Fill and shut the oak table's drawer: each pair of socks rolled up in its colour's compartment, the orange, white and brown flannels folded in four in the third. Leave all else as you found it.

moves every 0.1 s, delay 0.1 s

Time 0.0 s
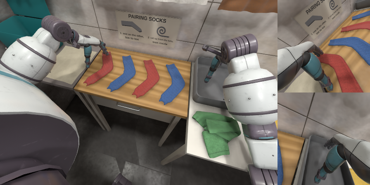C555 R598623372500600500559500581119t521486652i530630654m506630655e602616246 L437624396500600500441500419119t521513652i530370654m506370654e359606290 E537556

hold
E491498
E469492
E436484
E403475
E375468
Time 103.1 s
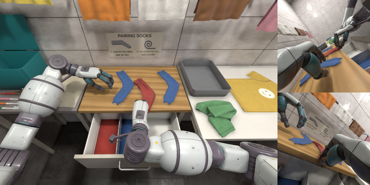C547 R502635345510583556516444581000t520545655i530564655m505563655e607623281 L453626376550586500414550500036t521470654i530414655m506414655e384621275 E500548

R501494504486501502500e495498506
R501494503486501502500e495498506
R501495504487501503500e495498507
R502495505487501503500
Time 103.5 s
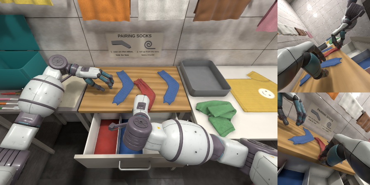C547 R503634346507593536519464591000t520545655i530564655m505563655e605622284 L453627376550586500414550500036t521470654i530414655m506414655e384621275 E500548

R502496505486501503500
R502496505486501503500
R502497505487501503500
R502497506487502503500
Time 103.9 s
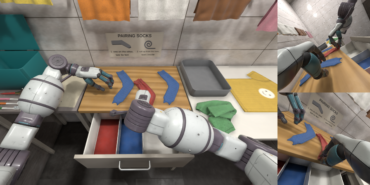C547 R503632347504598519521481596000t520545655i530564655m505562655e602622286 L453626376550586500414550500036t521470654i530414655m506414655e384621275 E500548

R502497506486502503500e493498507
R502498506486501503500e494497508
R502498506487501503500
R502498506487501503500
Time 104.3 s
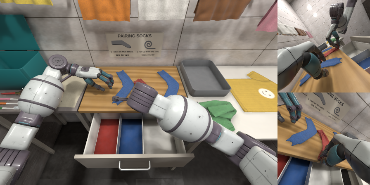C547 R504632349499600499524501597000t520545655i530564655m505562655e599622288 L453627376550586500414550500036t521470654i530414655m506414655e384621275 E500548

R502497507487501504500
R502498507486501504500
R502500506486501503500e497492511
R502500507487501503500e504484515
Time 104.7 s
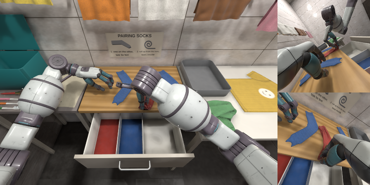C547 R504631350494598479524522594000t520545655i530564655m505562655e596621292 L453626376550586500414550500036t521470654i530414655m506414655e384621275 E500548

R503500508487501503500e508481515
R503500507487501504500e508481514
R503500507487501504500e508482514
R503500507487501504500e507482513
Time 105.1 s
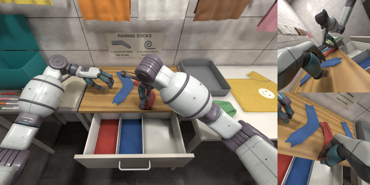C547 R505631353489591461524540588000t520545655i530564655m505562655e599613298 L453626376550586500414550500036t521470654i530414655m506414655e384621275 E500548

R503501507486501504500e507482512
R503501507487501504500e507481512
R502501507488501504500e507482511
R502500507492501503500e506484509
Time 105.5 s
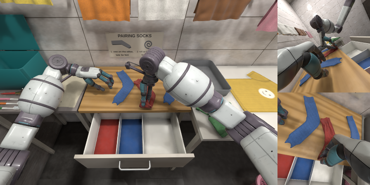C547 R506631355484582445523558579000t520545655i530564655m505562655e601605303 L453626376550586500414550500036t521470654i530414655m506414655e384621275 E500548

R503500507496502501500e506486506
R503499507503502499500e510484506
R503498507508501498500e514480506
R503498506509501498500e513482505
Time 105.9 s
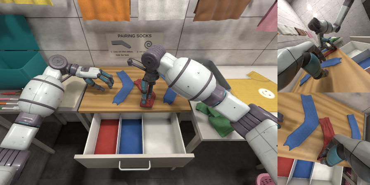C547 R507631358483583446525556579000t520545655i530564655m505562655e605598306 L453627376550586500414550500036t521470654i530414655m506414655e384621275 E500548

R502498505507501498500e510486503
Re505493502
hold
R500501500
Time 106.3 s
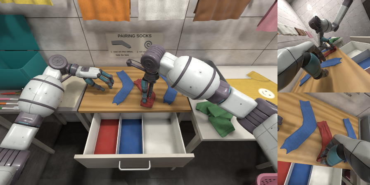C547 R508630359484586452526551582000t520545655i530564655m505562655e608594307 L453627376550586500414550500036t521470654i530414655m506414655e384621275 E500548

hold
hold
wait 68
R500500500503500499500
R500501500506500498500
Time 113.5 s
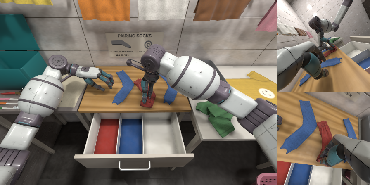C547 R508630359484586452526550582000t520545655i530564655m505562655e608594307 L453626376550586500414550500036t521470654i530414655m506414655e384621275 E500548

R500501500510500497500
R500501499512500496500
R500501499513500496500
R500501499514500496500
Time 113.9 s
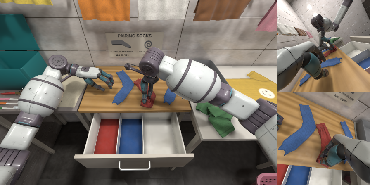C547 R508631360489593465528536589000t520545655i530564655m505562655e610594306 L453626376550586500414550500036t521470654i530414655m506414655e384621275 E500548

R500501499514500496500
R500502499514500495500
R499502499513500495500
R499503498513500496500e502499499
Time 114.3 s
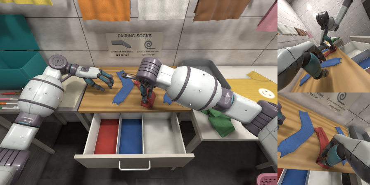C547 R508632360495599485530516594000t520545655i530564655m505562655e611595305 L453626376550586500414550500036t521470654i530414655m506414655e384621275 E500548

R499503497514500496500
R500503497514500495500
R500503497514500495500
R499503497513500496500
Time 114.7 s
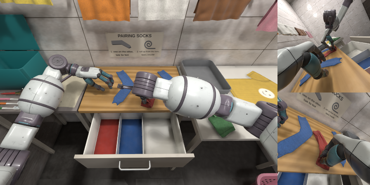C547 R508633360501600505530495595000t520545655i530564655m505562655e611595304 L453626376550586500414550500036t521470654i530414655m506414655e384621275 E500548

R499503498510500497500
R499503499508500497500
R500502500
hold
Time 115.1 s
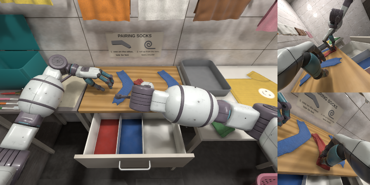C547 R508634360506598519530480593000t520545655i530564655m505563655e611597304 L453626376550586500414550500036t521470654i530414655m506414655e384621275 E500548

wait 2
Rt502511497i500494498m501498498
Rt502505498i500501499m501504499
Rt502498499i500509500m500510499
Rt501496499i499509499m500511500
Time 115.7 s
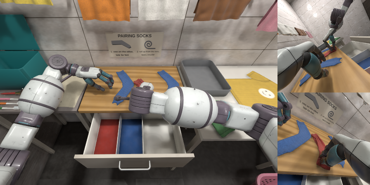C547 R508634360506598519530480593000t520545654i530564655m506565655e611597304 L453626376550586500414550500036t521470654i530414655m506414655e384621275 E500548

Rt501495499i499513499m500509500
Rt501494499i500508499
Rt501495500i500503500
hold
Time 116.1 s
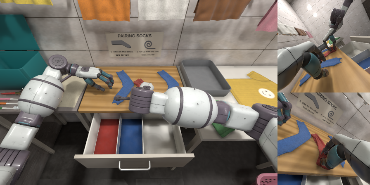C547 R508634360506598519530480593014t521541652i530577654m506575654e611597304 L453626376550586500414550500036t521470654i530414655m506414655e384621275 E500548

Rt501497501i500498500
Ri500499500
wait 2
R500500500504500499500t500496501i500502500m500502500e501497501
R500500500507500498500i500503500m500503500
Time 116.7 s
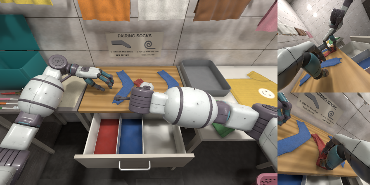C547 R508634360506598519530480593016t522539653i530575655m506576654e611596304 L453626376550586500414550500036t521470654i530414655m506414655e384621275 E500548

R500500500508500498500t500494500i500505500m500504500
R500500500508499497500t500496500i500502500m500502500
R500500500508499497500t500493500i500504500m500504500
R500499500508499497500t500495500i500502500m500502500
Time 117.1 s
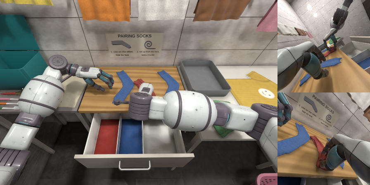C547 R508633361509595531528468590025t521534653i530579655m506580654e610596304 L453627376550586500414550500036t521470654i530414655m506414655e384621275 E500548

R500499500508500498500t501493500i500505500m500505500
R500499500508500498500t501493500i500504500m500504500
hold
hold
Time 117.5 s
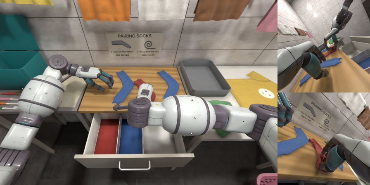C547 R508632361512590541526457587035t522529653i530584654m506585654e610597304 L453627376550586500414550500036t521470654i530414655m506414655e384621275 E500548

Rt500498501
hold
R500501500499500500500t500498501i500502500m500501500
R500503502494500501500e502496502
R501504503489500503500i500501500m500501500
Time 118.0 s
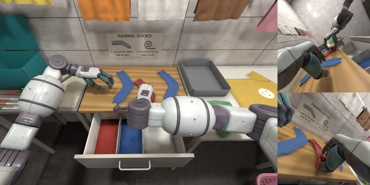C547 R508632362511592538527460588037t521529653i530586655m506586654e610596304 L453627376550586500414550500036t521470654i530414655m506414655e384621275 E500548

R501503504487500504500
R502504504486500504500
R502504504486499504500
R501504504487500505500e504496500
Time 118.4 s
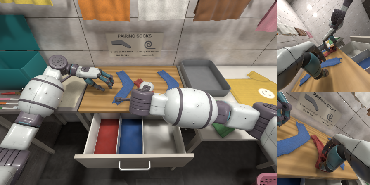C547 R509634362505598517528483594037t522529653i530587655m506586654e612595304 L453627376550586500414550500036t521470654i530414655m506414655e384621275 E500548

R501504504487500505500
R501504504487500504500
R501504504487500504500
R500504503488500504500
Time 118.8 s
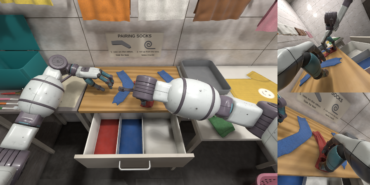C547 R509635363500600500529500596038t522528653i530587655m506586654e612594304 L453627376550586500414550500036t521470654i530414655m506414655e384621275 E500548

R500502502492500503500t500498500
Rt500499500
R500502499m500501500
Rt500501500
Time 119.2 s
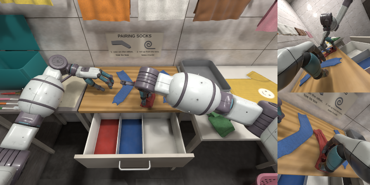C547 R509635363497600493529508595039t521527653i530586654m506586654e612594304 L453627376550586500414550500036t521470654i530414655m506414655e384621275 E500548

hold
Rt500501500
Rt500501500
Rm500500501
R500502500499500500500t500502499m500501500
R500502502496500501500t500501500m500500501
R501501503494500501500t500501500
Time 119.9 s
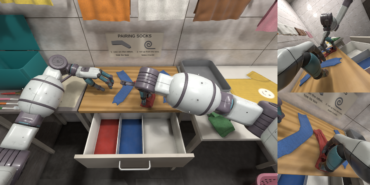C547 R509635363497600492529509595037t522529653i530587654m506587654e612594305 L453627376550586500414550500036t521470654i530414655m506414655e384621275 E500548

R501501503493500502500t500505500i500497500m500499500
R501501503493500502500t500502500i500499500m500498500
R501501502495500501500m500499500
R501502502497500501500t500504499i500497500m500498500
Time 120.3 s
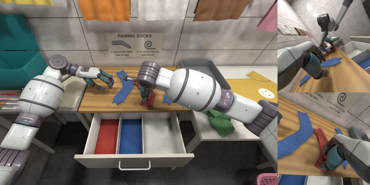C547 R509635364494598483529518594032t522532653i530584654m506585654e611594305 L453627376550586500414550500036t521470654i530414655m506414655e384621275 E500548

R501502503498500501500t500502500i500499500
R502502503497500501500t500504500i500497500m500496500e501497502
R501502503i500497501m500496501
R501502503498500500500i500499500m500500501
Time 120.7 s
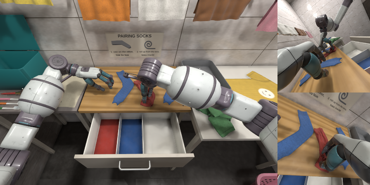C547 R509634365493598479528522593026t522535653i530581654m506581654e611593306 L453626376550586500414550500036t521470654i530414655m506414655e384621275 E500548

R501502503t499499500i500501500m500500501
R501503502500500500500t499502500i500499500m500498500
R501503502502500500500t500504500i500498501m500496500
R501502502503500499500t500505500
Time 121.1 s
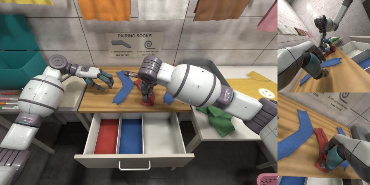C547 R510635366493597478528523593022t521536653i530578654m506578654e611593306 L453626376550586500414550500036t521470654i530414655m506414655e384621275 E500548

R500502501504500498500t500501500i500502501m500501501
R500502499506500498500t500504499i500499500m500499500
R500503499507500498500t500502500
R500503499506500498500t500503499
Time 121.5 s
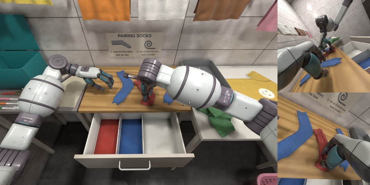C547 R510635366495599485528516595016t522539653i529575654m506576654e612593305 L453626376550586500414550500036t521470654i530414655m506414655e384621275 E500548

Rt500508498i500496499m500498499
R500502500t500501500i500500501m500500501
Rt500503500i500499500m500500501
Rt501507499i500497499m500498500
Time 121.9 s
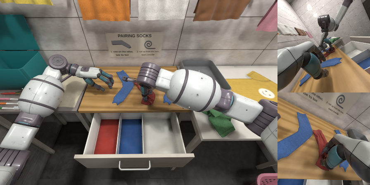C547 R510635366496599489529512595011t522543653i529573654m506574654e612593305 L453626376550586500414550500036t521470654i530414655m506414655e384621275 E500548

Rt500498500i500501500m500501500
R500502500501500500500t500497501i500503501
Rt499495501m500502501
Ri501503501
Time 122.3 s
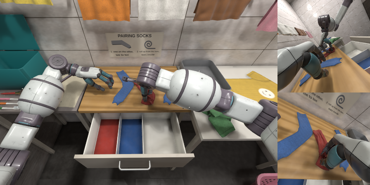C547 R510635366496599489528511595011t522542653i529573654m506574654e612593305 L453626376550586500414550500036t521470654i530414655m506414655e384621275 E500548

Rt499497501
hold
Ri500503501
Rm500502501
Rt500498500i500503501
R500501500504500498500t500497500i500505501m500504501
R500500500510500497500t500498500i500504501m500503501
R499499498513499496500t500496500i500506500m500505500
